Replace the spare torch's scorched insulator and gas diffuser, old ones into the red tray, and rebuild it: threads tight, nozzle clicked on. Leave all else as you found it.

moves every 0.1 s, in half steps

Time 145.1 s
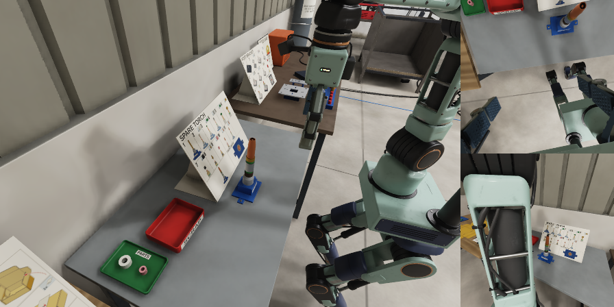C538 R544573363501600501528499596138e628516388

hold
B500501499
B500504496
B500507491
B499511486
B499515481
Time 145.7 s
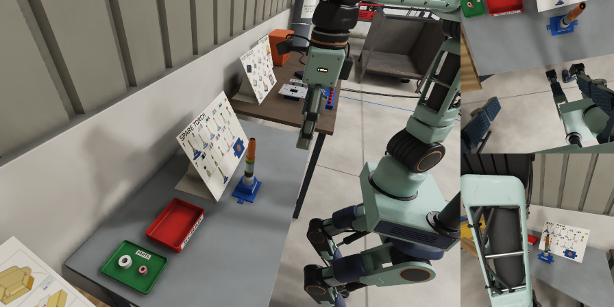C538 R543573363501600500530499595138e627516386

B499518477
B499521474
B499524470
B499527466
B499530463
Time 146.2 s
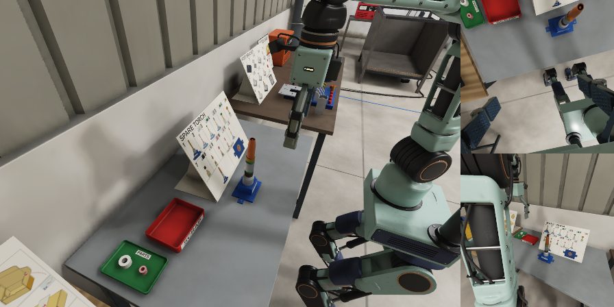C538 R538573363501600500540500592138e624516377

B500532460
B500534458
B499535456
B499537454
B499538452
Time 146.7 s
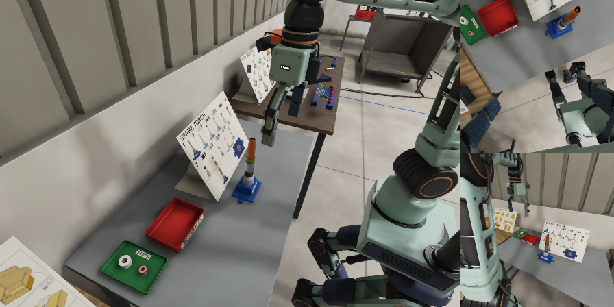C538 R529573364501600500554500584138e616516363

B499539451
B499539451
B500539452
B500539451
B499538452
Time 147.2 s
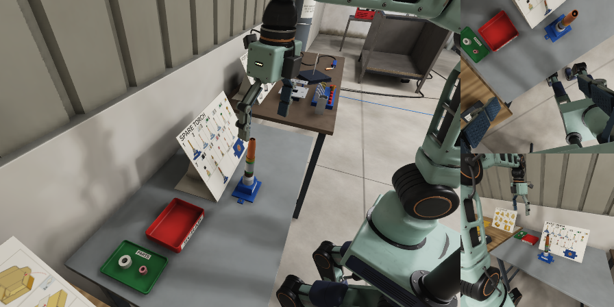C538 R520573366501600500569500572138e605516350

B499537454
B499536456
B499533459
B499531461
B499529464
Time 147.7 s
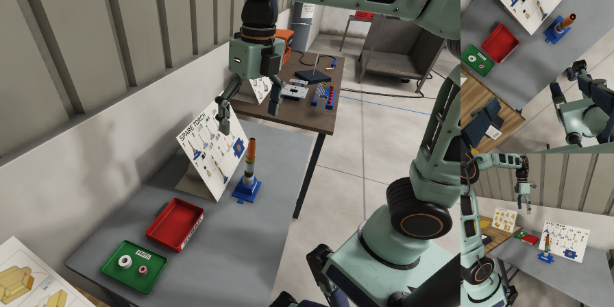C538 R512573369501600500580499560138e594516340

B500526467
B500524470
B499521474
B499517479
B499514482
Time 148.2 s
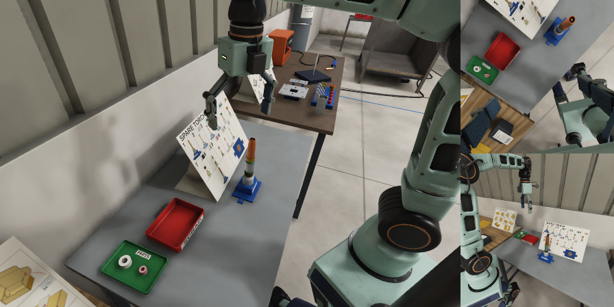C538 R507573372501600500586499551138e585516334

B499510487
B500506492
B500503496
hold
hold
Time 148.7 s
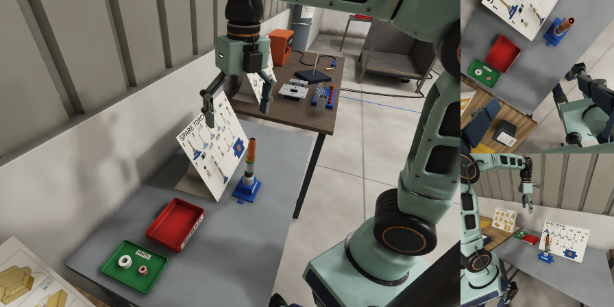C538 R506573373501600500587499549138e583516333

hold
hold
R507510516500492500460
R513520535500482502460
R523534561500480502460
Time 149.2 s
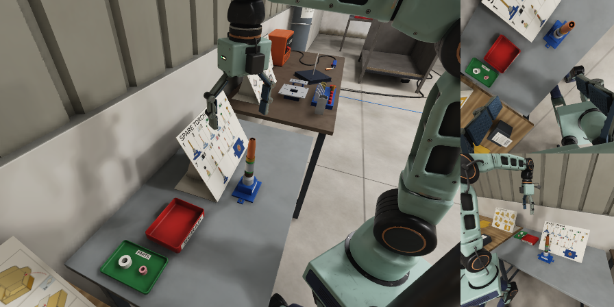C538 R508575377500600500584500554129e583516333

R527542577500480500460
R530548585500480500460
R532550591502480500460
R534550591502480500461
R534552591502480500500
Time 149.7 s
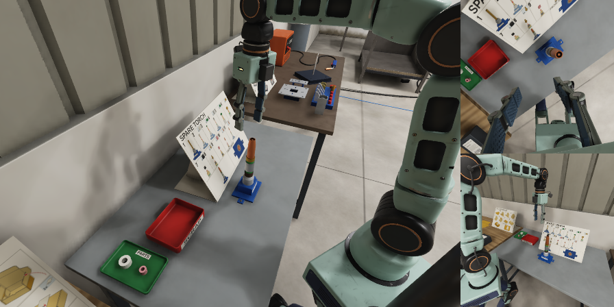C538 R516588399500600499572500570058e580517339

R532552587502480500500
R529550575502480500500
R518548551502486500500
R509542524
R502526506
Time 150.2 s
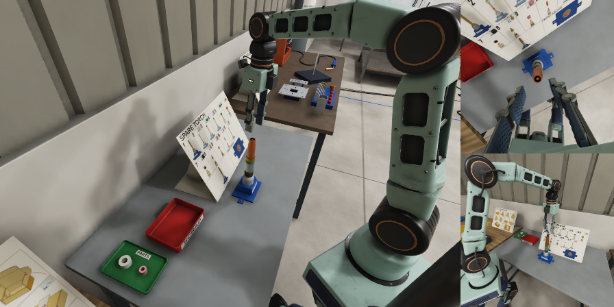C538 R522602416500600499561500579048e576520347

hold
R500500500
hold
R500502500
R498518500
R496538500
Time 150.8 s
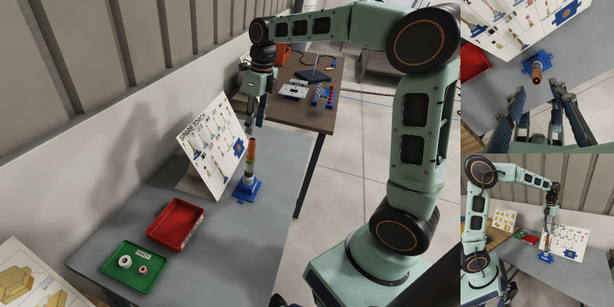C538 R523604416500600500562500579048e576520347

R496560500
R498574500
R498578500
R500572500
R500560502
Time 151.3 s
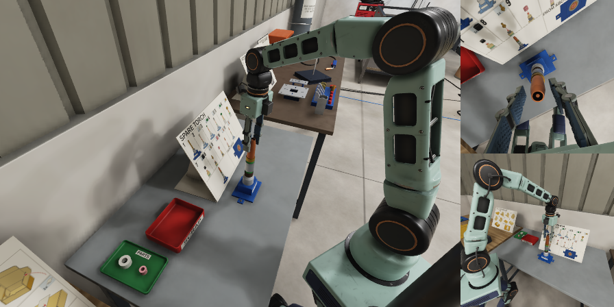C538 R522623416500600500562500579048e573522351

R500542500
R500522500
hold
hold
R500498500500500500468
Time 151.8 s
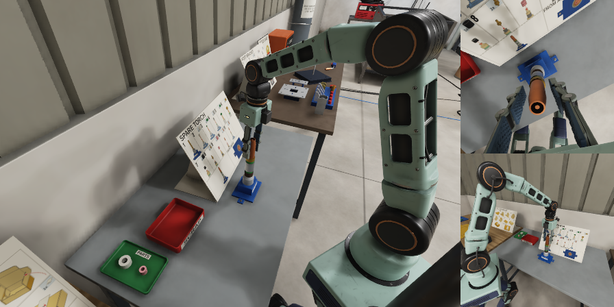C538 R522629416500600500562500579048e572523352

hold
R500500500
hold
hold
hold
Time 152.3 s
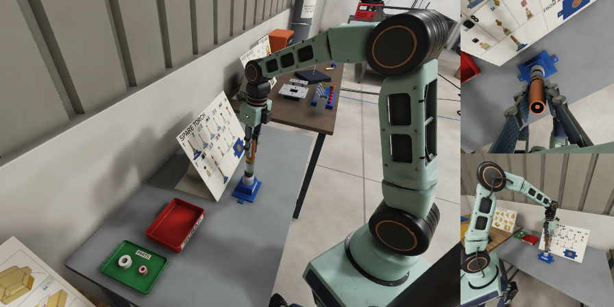C538 R522629416500600500562500579026e572523352

hold
hold
R500492500
R500484500
R500476500
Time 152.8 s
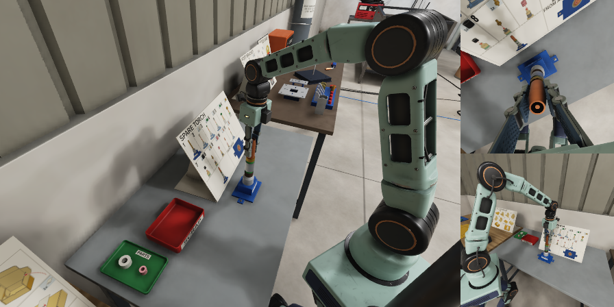C538 R522628416500600500562500579026e572523352

R500470500
R500470500
R500474498
R500464498
R500452500
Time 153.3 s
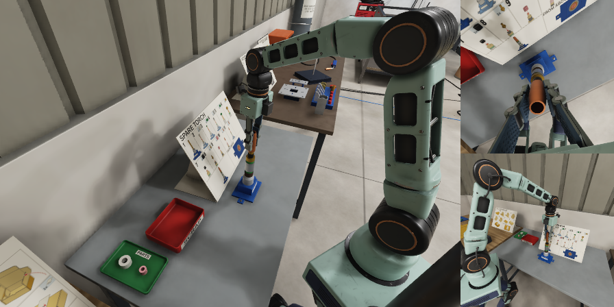C538 R522620416500600500562500579026e574521350

R500434500
R502424504
R507436520
R512454542
R517478573
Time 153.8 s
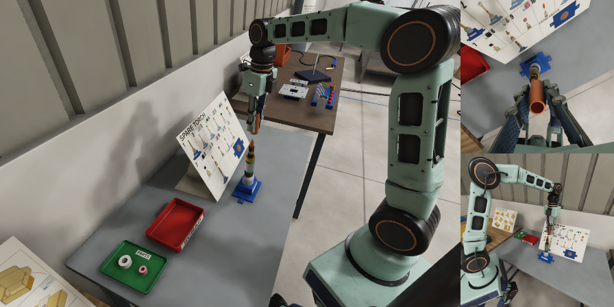C538 R523603420500600500562500579026e575521350

R524498595
R526512607
R526520605
R526534603
R524548599
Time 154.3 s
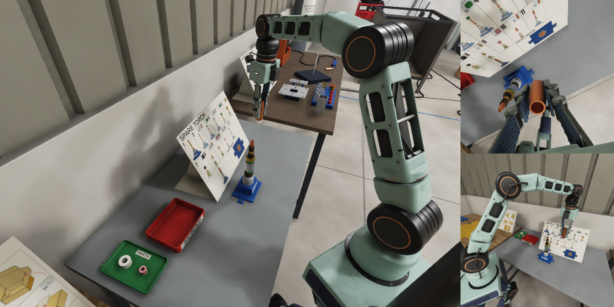C538 R530606445500600499562501579026e569531369

R522562589
R519576577
R515590561
R510598550
R505604536
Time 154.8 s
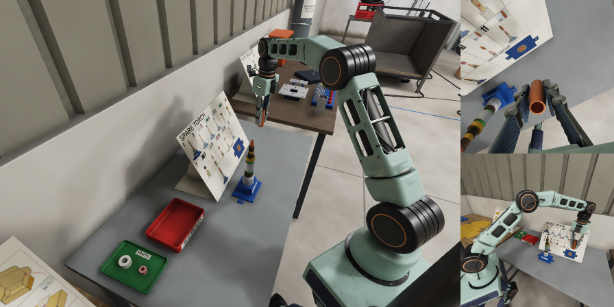C538 R536629467500600499562501579026e566545386

R503608522
R502614510
R500612504
R500608502e483534519
R498600500
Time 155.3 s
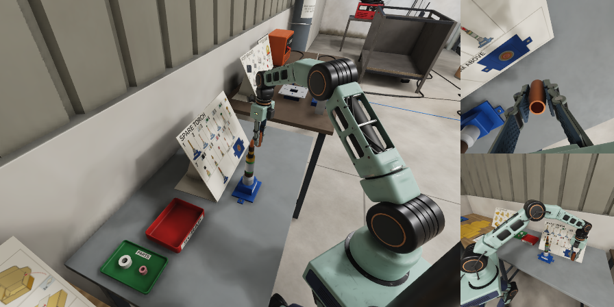C538 R536659470500600499561500579026e563555393

R498578500
R500554498
R500526498
hold
hold
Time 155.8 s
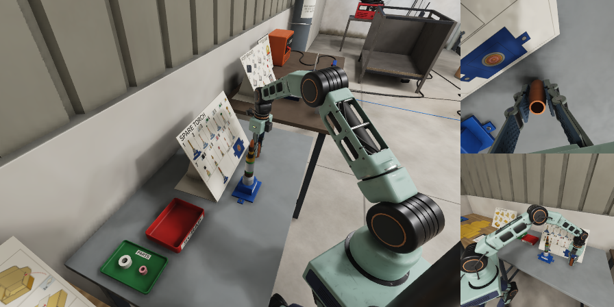C538 R536672470500600500562500579026e561560396

hold
R500500500
R500504500
R500508500
R500510500
R500510500500500500516
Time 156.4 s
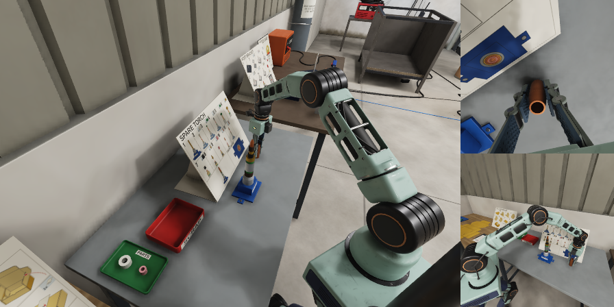C538 R536673470500600500561500579026e561561396

R500500500
hold
hold
hold
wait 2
R500480500
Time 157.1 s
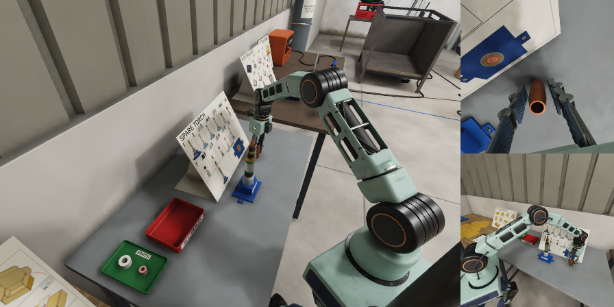C538 R536673470500600500561500579042e561561396

R500456500
R500426500
R500406500500506500500
R500398496500540500500
R498400494498578500491
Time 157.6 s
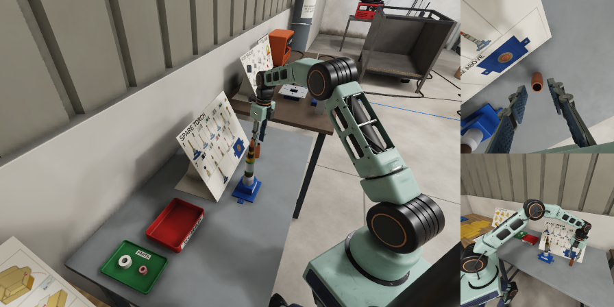C538 R536656470500600500566500576042e563552391

R496400488498602500500
R495402482498612500500
R493404470498612500500
R490408460498614500500
R488416448498614500500
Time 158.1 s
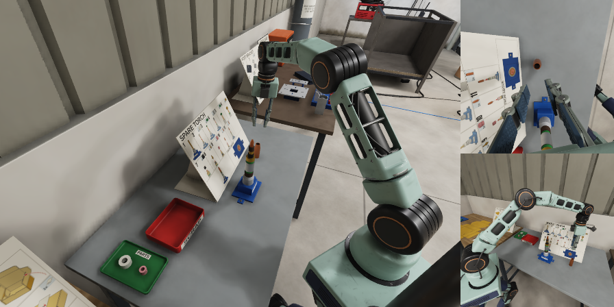C538 R534626464500600500597500478033e560543380

R485426439498612500500
R481436427498614500500
R479446417498614500500
R478460413498612498500e489464420
R478470409496612498500
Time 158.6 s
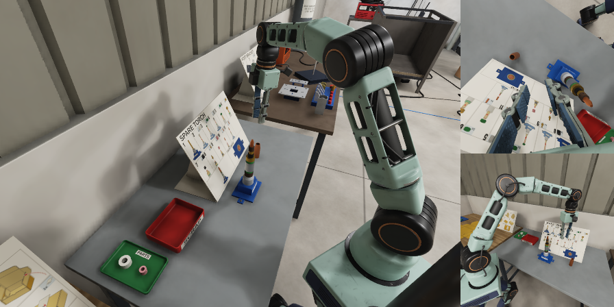C538 R529610444500600501529501404033e558531360

R474480403496614500500
R476490405498612500500
R478500411498614500500
R481512423498608498500
R488534450498570498500
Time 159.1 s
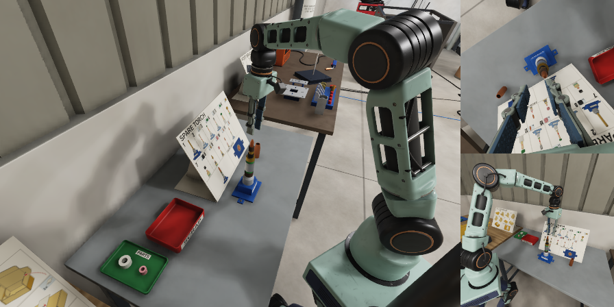C538 R523608420500600501432501427033e561523341

R493554472498530500500
R498558490498508500500
R500546498498502500500
R500524500
R500508500500500500467
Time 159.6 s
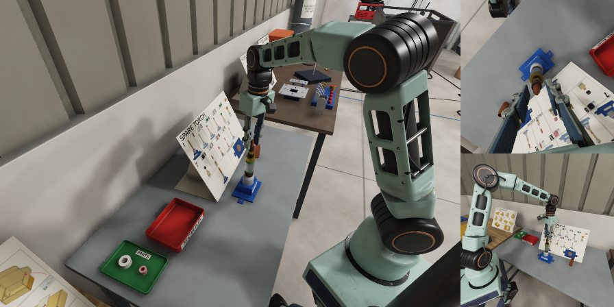C538 R522620416500600500423500437033e558524340

hold
hold
hold
hold
hold
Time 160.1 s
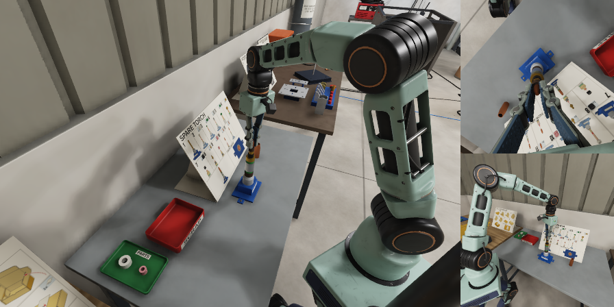C538 R522620416500600500423500437012e558524340

hold
hold
hold
hold
R498498498500476500500
R498498498500448500500
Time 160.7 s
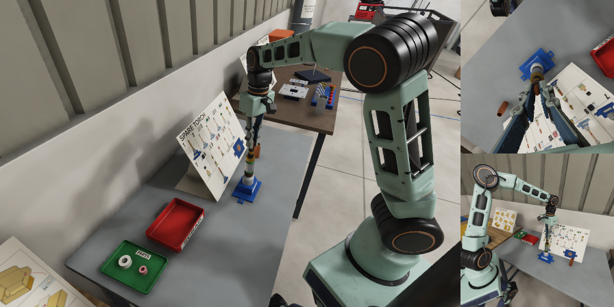C538 R522620416501600500427500432011e559524340

R498498498500420502500
R498498498500400502500
R498498498500390502500
R498498498500386502500
R498498498500386502500
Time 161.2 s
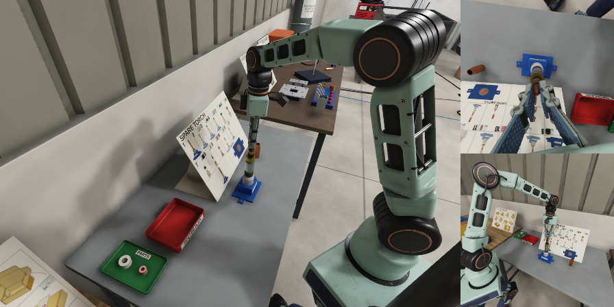C538 R522620416500600500509500400011e563523343

R500498496500388502500
R500498496500388502500
R500498496500386500500
R500498496500386500500
R500498498500390502500e510498502
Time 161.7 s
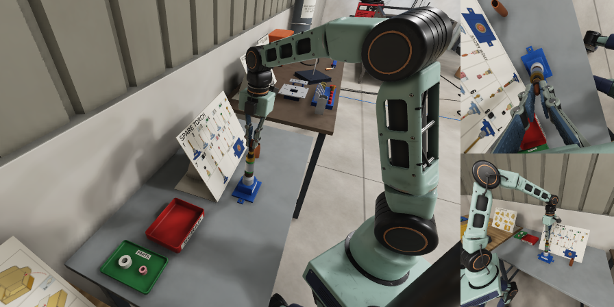C538 R522620416501600500591499458011e567522346

R500498498500386502500
R500498498502386500500
R502498498500388500500
R502496498500390502500
R502496498500388500500
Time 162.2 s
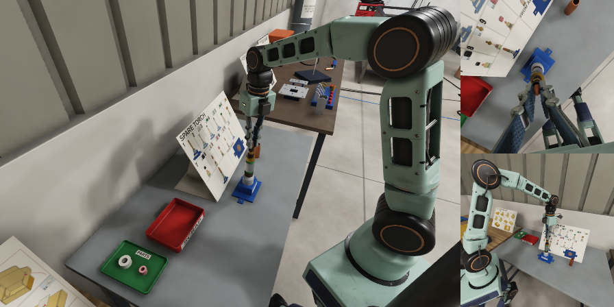C538 R522620416500600500582500558011e570521347

R502496498500386500500
R502496500500388500500
R502496500500388500500
R502496500502386500500
R502496500500386500500
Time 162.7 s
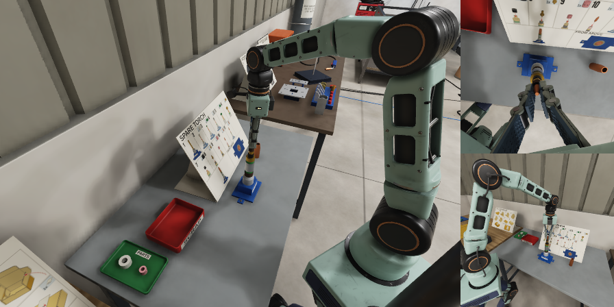C538 R522620416500600500489500599011e573521349

R500496500500388500500
R500496500502388500500
R500496500502388502500
R500496500500386500500
R500496500500388500500
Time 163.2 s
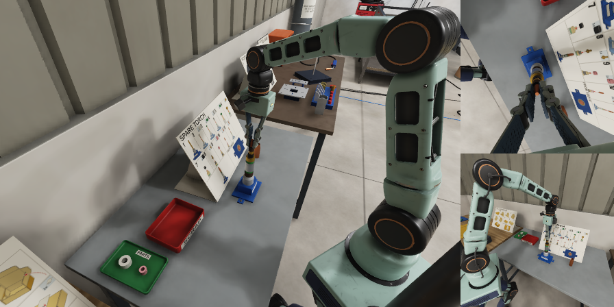C538 R522620416500600500408501539011e575521351

R500496500500390500500
R500496500502388502500
R500496500502394502500e504498500
R500496500500424500500
R500498500500456500500e515502513
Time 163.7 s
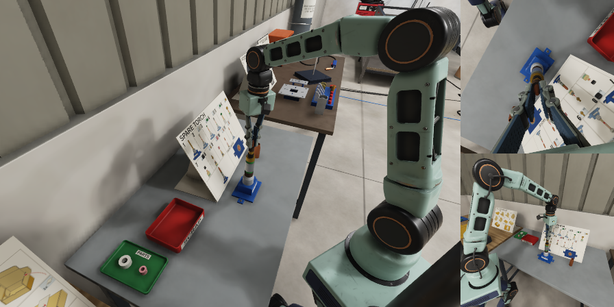C538 R522620416500600500414500450011e576521353

R500498498500470500500e535504531
R500498498500474500500e546506542
R500498500500474500500e548510548
R500498500500474500500e548514550
R500498500498474500500e546520552
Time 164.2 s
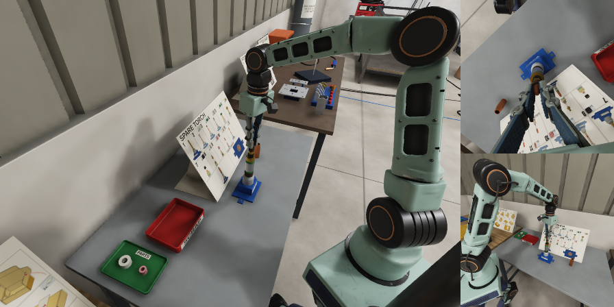C538 R522620416501600500430501429011e587524363

R502498500498474500500e546524554
R502498500500480500500e534520539
hold
hold
R500500500500500500500
hold
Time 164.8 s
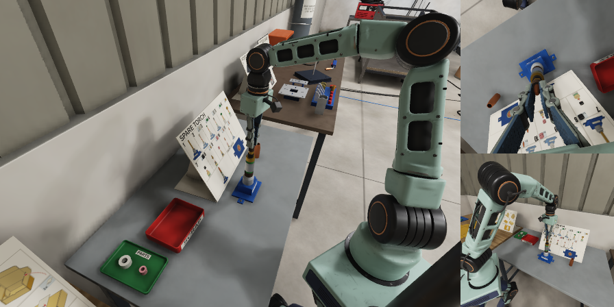C538 R522620416500600500440500420011e594527371

hold
hold
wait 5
R500500500500500500512
hold
hold
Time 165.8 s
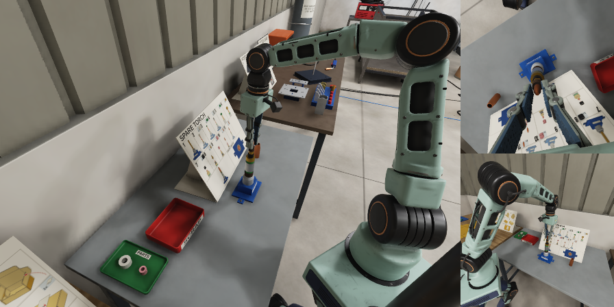C538 R522620416500600500440500420023e594527371

hold
R500500500500514500500
R500498500500558500500
R500498498500596500500
R500498498500614500500
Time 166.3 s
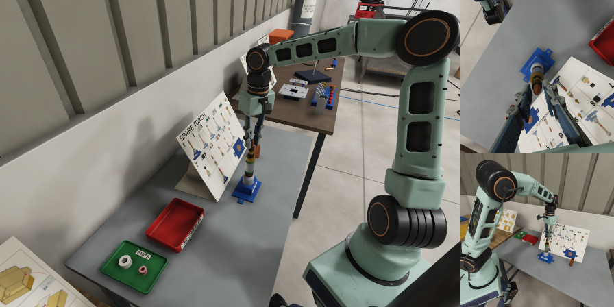C538 R522620416500600500409500458023e592526368

R500498500500614500500
R500498502500614500500
R500500500500614500500
R500500500500614500500
R500500500500614500500
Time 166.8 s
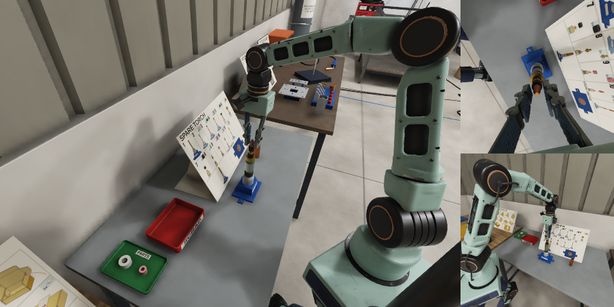C538 R522619416500600500420500560023e587523363

R500500500500616500500
R500500500500614500500
R500500500500616500500
R500500500500618500500
R500500500500616500500
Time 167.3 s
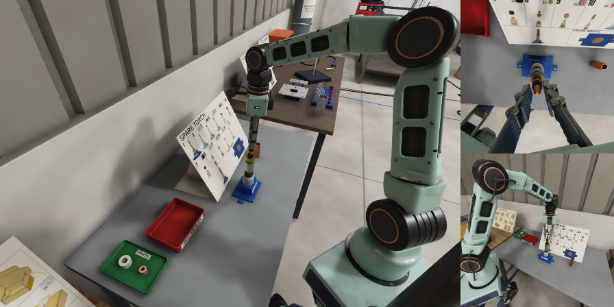C538 R522620416500600500505500600023e583522359

R500500500500616500500
R500500500500616500500
R500500500500616500500
R500498500500612500500
R500500500500614502500
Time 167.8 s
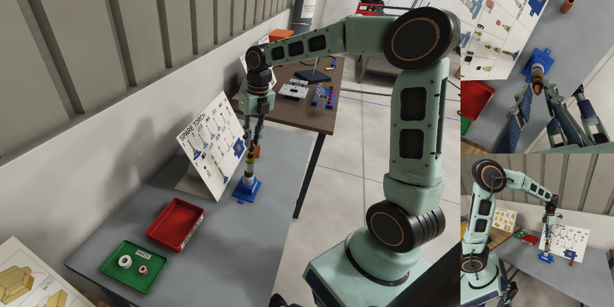C538 R522619416500600500594500533023e580522356

R500500500500614502500
R500500500498616500500
R500500500498616500500
R500500500500616500500
R500500498500614500500e498500496
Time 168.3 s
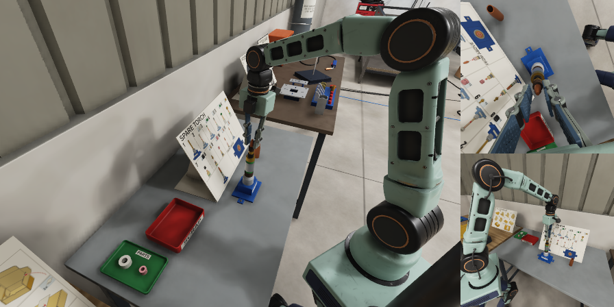C538 R522619416500600500573500432023e578521353

R500500500500614500500
R502500502500614500500
R498498500500614500500
R498500498498614500500
R500500500498604500500
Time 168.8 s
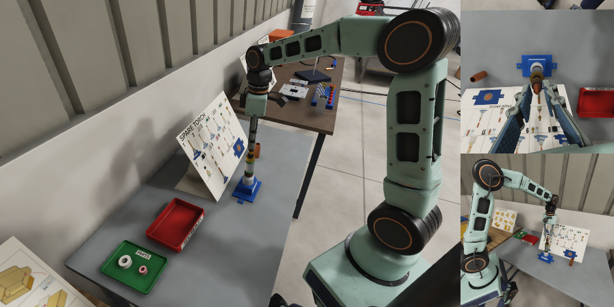C538 R522620416500600499476499403023e576522352

R500500500500570500500
R500500500500538500500
R500500500500528500500
R500500500500524500500
R500500500500524500500
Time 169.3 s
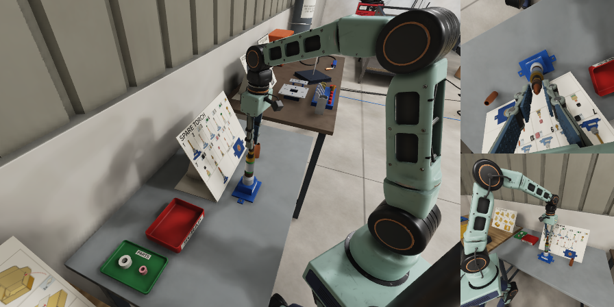C538 R522619416500600499443500418023e575521351

R500500500500524500500
R500500500500524500500
R500502498500524500500e488500491
R500502500500522500476e473500477
R498500500500514500500
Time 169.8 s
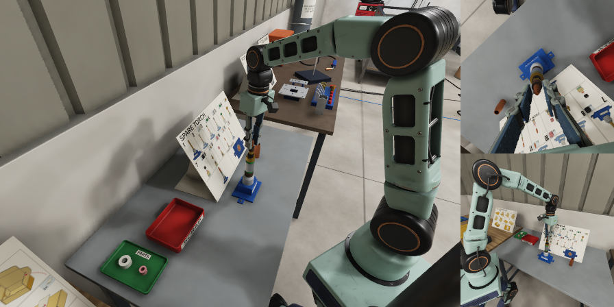C538 R522620416500600500427500432022e572521349

hold
hold
hold
hold
R500498498500492500500
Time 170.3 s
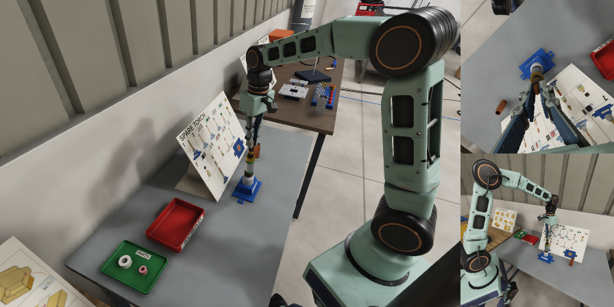C538 R522620416500600500427500432011e571522348

R500498498500452500500
R500498498500410500500
R500498498500388500500
R500498500500386500500
R500498500502386500500
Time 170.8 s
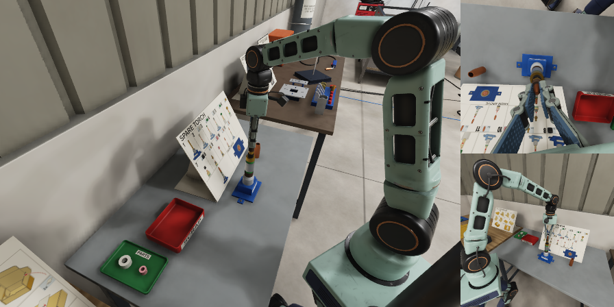C538 R522620416501600499506499400011e573521350

R500498500502384502500
R500498500500386502500
R500498502500384500500
R500498502502384500500
R500498502502384500500
